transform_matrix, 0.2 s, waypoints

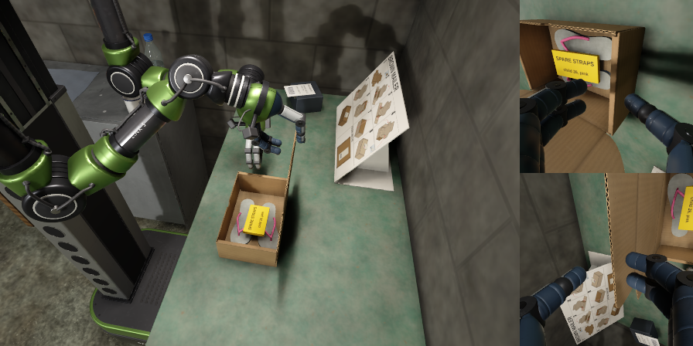R 548 -4 351, 53 11 -84, -85 1 -53, 40, tips 0 -29 145, 12 27 146, -12 28 146. L 454 137 127, 11 -54 -83, 8 84 -54, 38, tips 0 27 145, 12 -27 146, -12 -28 146. Base. Camera 577 -500 804, -12 65 -75, 99 17 0
right matrix: 0.049 -0.849 0.526 0.548 -0.994 0.010 0.109 -0.004 -0.098 -0.529 -0.843 0.351; gripper: 0.040; thumb: 0.000 -0.029 0.145; index: 0.012 0.027 0.146; middle: -0.012 0.028 0.146
left matrix: -0.990 0.082 0.112 0.454 0.008 0.839 -0.545 0.137 -0.139 -0.538 -0.831 0.127; gripper: 0.038; thumb: 0.000 0.027 0.145; index: 0.012 -0.027 0.146; middle: -0.012 -0.028 0.146
base: 0.000 0.000 0.000

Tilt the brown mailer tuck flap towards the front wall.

right matrix: 0.050 -0.849 0.525 0.547 -0.993 0.013 0.115 -0.005 -0.104 -0.528 -0.843 0.352; index: 0.012 0.028 0.146
left matrix: -0.990 0.087 0.109 0.454 0.015 0.842 -0.539 0.137 -0.139 -0.532 -0.835 0.127; gripper: 0.040; thumb: 0.000 0.029 0.145; index: 0.012 -0.028 0.146
base: 0.000 0.001 0.000
